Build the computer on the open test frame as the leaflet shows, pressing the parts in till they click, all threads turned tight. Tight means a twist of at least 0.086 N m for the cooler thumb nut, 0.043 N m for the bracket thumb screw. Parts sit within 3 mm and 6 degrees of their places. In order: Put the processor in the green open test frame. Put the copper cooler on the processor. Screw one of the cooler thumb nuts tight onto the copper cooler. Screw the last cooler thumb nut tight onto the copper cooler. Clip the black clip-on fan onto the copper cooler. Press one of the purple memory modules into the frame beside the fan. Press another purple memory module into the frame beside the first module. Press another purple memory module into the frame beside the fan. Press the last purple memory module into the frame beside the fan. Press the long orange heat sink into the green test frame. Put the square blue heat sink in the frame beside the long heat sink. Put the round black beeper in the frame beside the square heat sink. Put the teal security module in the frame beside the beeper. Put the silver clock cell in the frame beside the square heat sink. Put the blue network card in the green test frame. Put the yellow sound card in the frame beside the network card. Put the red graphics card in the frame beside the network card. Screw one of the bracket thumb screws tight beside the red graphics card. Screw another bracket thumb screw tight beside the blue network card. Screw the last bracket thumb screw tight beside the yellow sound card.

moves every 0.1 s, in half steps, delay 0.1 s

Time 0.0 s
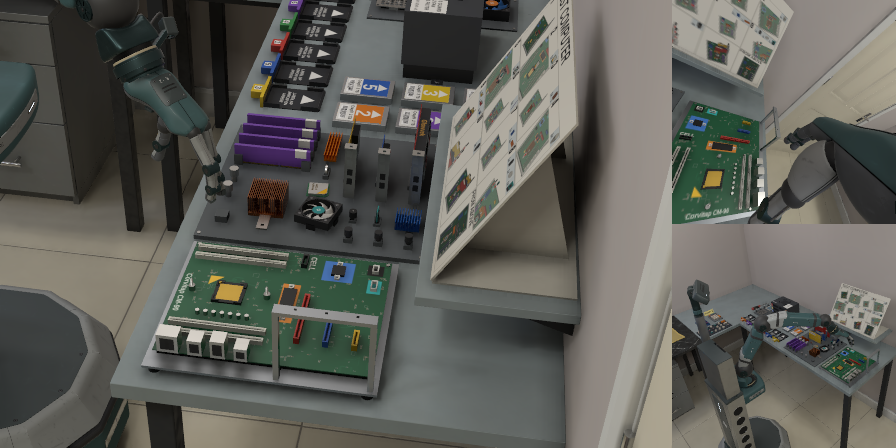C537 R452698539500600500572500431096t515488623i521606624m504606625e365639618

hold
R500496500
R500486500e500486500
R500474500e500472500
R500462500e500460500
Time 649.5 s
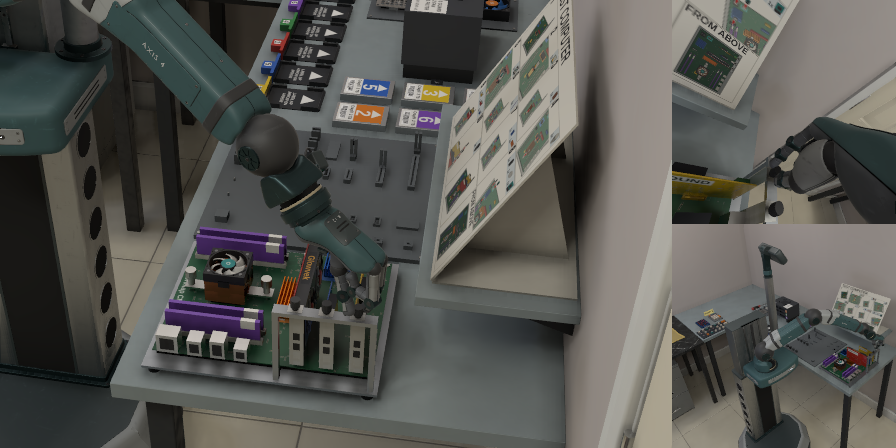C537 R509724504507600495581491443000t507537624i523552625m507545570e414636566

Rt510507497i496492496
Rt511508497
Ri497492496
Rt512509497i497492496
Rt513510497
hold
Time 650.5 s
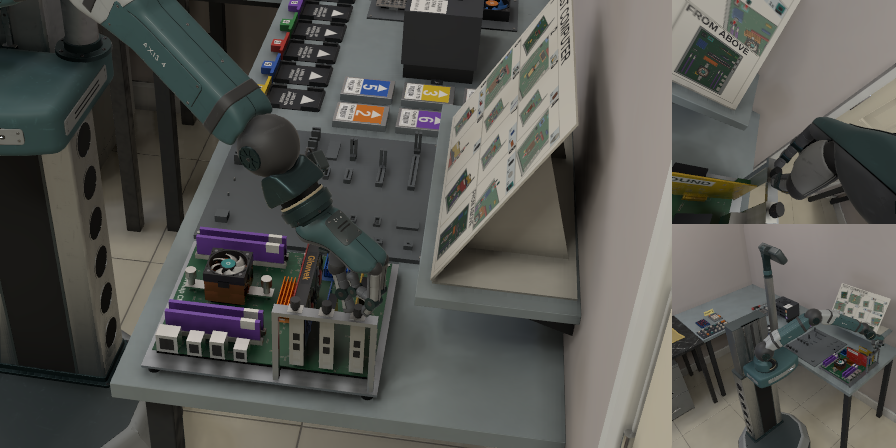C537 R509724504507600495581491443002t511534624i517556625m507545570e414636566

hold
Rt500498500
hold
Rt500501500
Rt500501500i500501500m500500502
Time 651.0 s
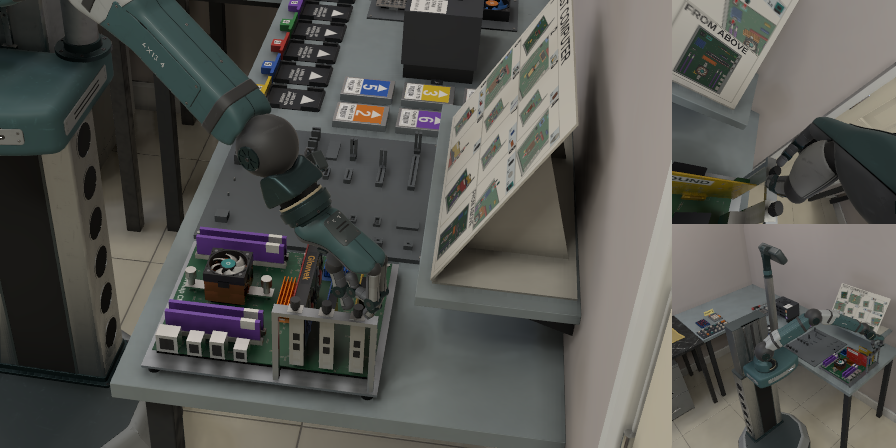C537 R509724504507600495581491442008t516530624i516561625m507545571e414636566

Rt499502500i499502500
Rm499500502
R497492503t499490500i499512500m499500502
R489476512t500478500i500523500
R476464531501498502500t500468500i500533500m500499501
R455462556501496504500t500468499i500531498m500499501
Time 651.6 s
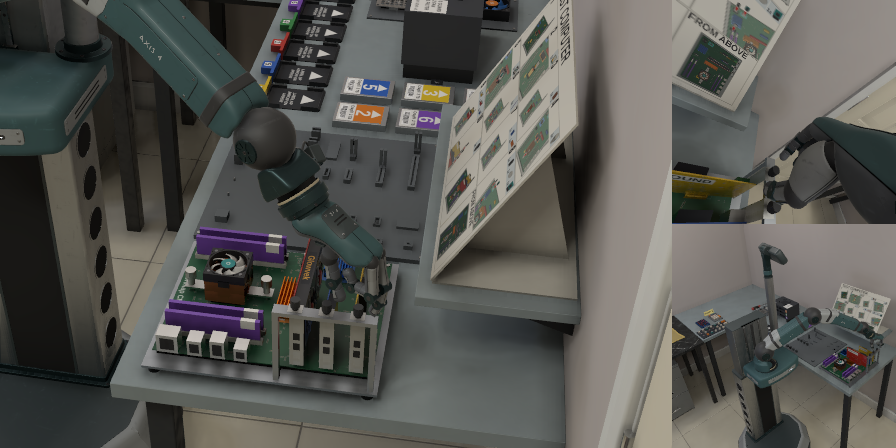C537 R508721505507600495581491443030t515516624i515579626m506545573e413634567

R438468576503496503500t500477499i500521498
R430470585503496503500
R429470587504494505500
R429470587504494505500
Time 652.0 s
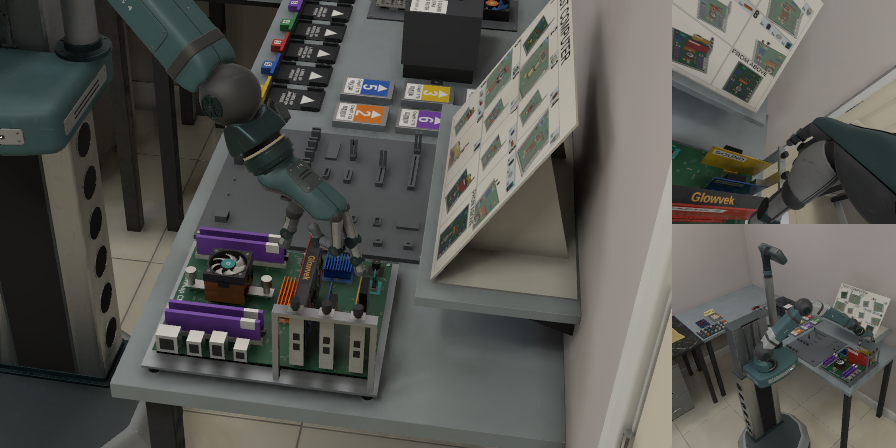C537 R495714520506600496583493445072t515488623i515606624m506544574e405619575

R429470587504494505500
R431470587504494505500
R434472584504492507500
R440476576504492505500
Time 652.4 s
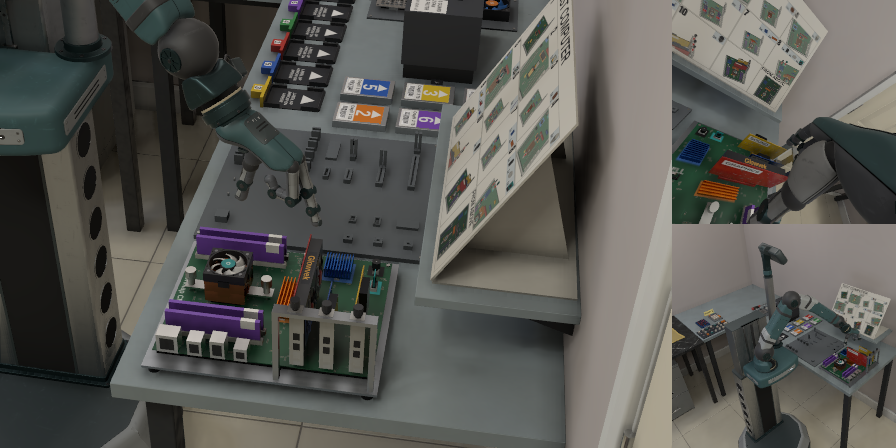C537 R479707540502600499586497450072t515488623i515606624m506544574e390603588

R450480562504494505500
R465484547503496503500
R480490529
R490496514501498502500
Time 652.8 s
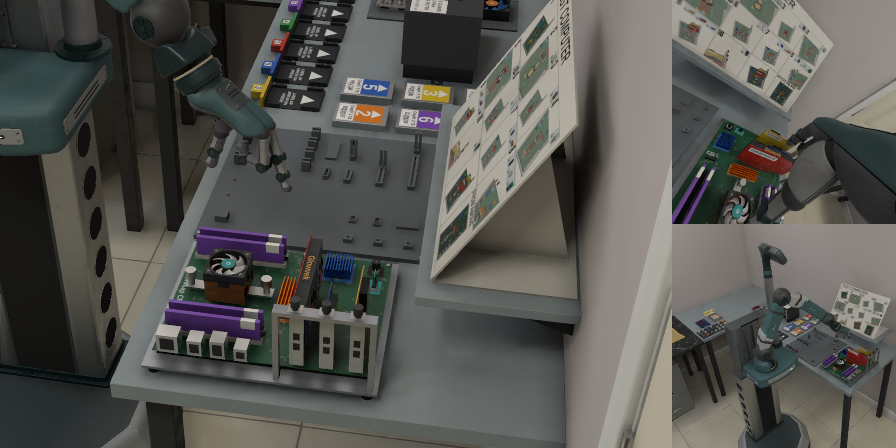C537 R471704549501600500588499452072t515488623i515606624m506544574e383598593

hold
hold
hold
hold
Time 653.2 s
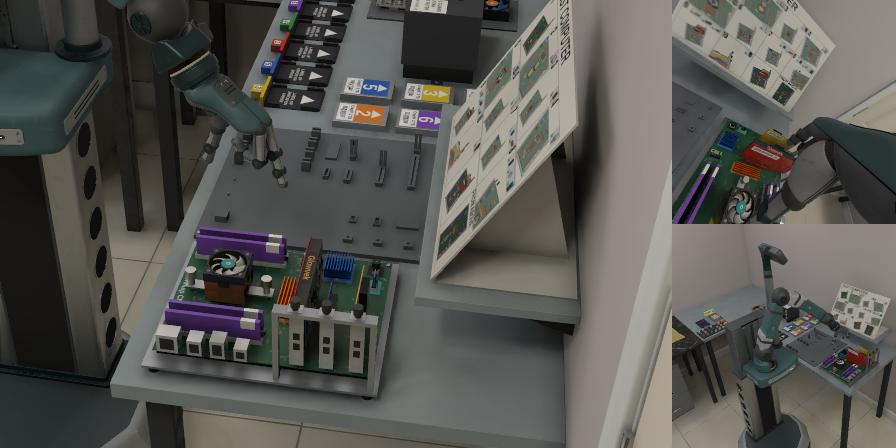C537 R470704550500600500588500453072t515488623i515606624m506544574e381598594

hold
hold
hold
hold
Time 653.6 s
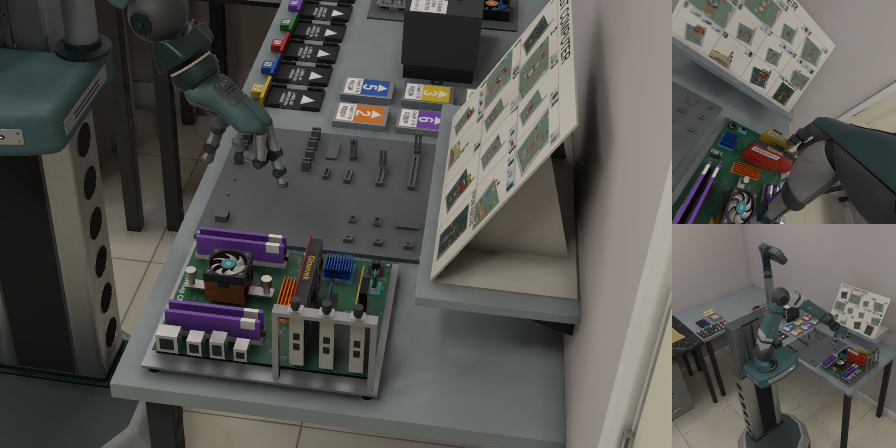C537 R470704550500600500588500453072t515488623i515606624m506544574e381598594

hold
hold
hold
hold
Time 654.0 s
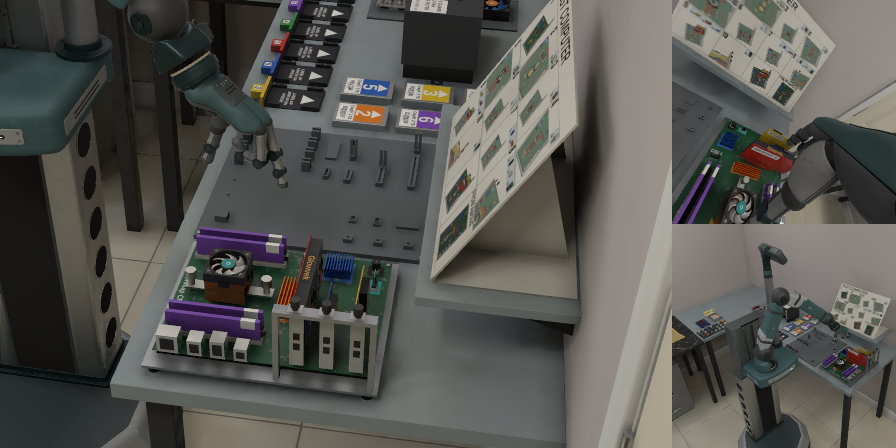C537 R470704550500600500588500453072t515488623i515606624m506544574e381598594

done
